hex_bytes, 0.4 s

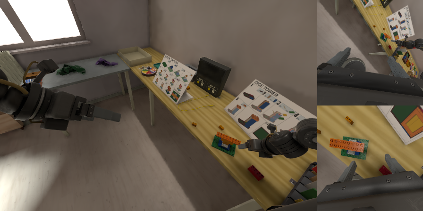R 465 582 315, 6 91 41, 99 1 -17, 84. L -156 249 226, 54 74 40, 84 -41 -37, 110. Base. Camera 698, 0 67 74, 100 0 0

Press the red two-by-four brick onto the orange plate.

6D68D47AB6897C7B343BA800800800800800800000800800800
